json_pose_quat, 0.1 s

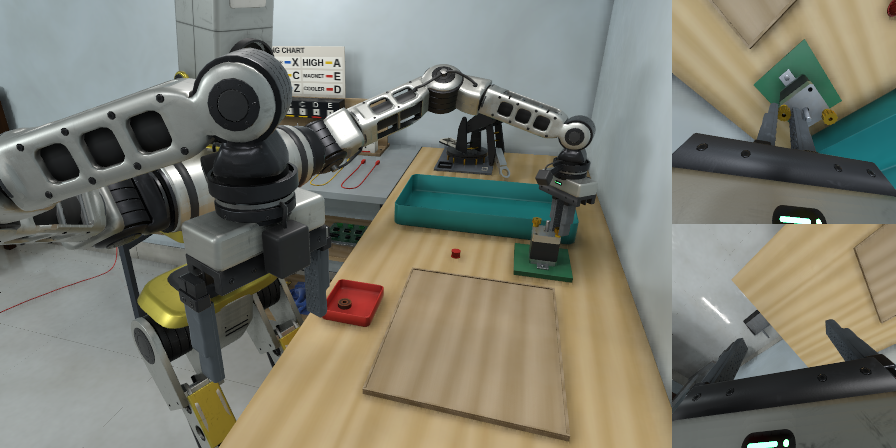R 462 -257 1099, 0 0 -100, 0 100 0, 110. L 446 549 907, 0 0 -100, -88 47 0, 17. Base. Camera 758 -473 1369, -63 65 -42, 73 68 -3
{"right": {"position": [0.462, -0.257, 1.099], "rotation": [0.000, 0.000, -1.000, 0.000], "gripper": 0.110}, "left": {"position": [0.446, 0.549, 0.907], "rotation": [0.000, -0.516, 0.857, 0.001], "gripper": 0.017}, "base": [0.000, 0.000, 0.000]}

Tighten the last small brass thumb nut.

{"left": {"rotation": [0.001, -0.277, 0.961, 0.001], "gripper": 0.000}}
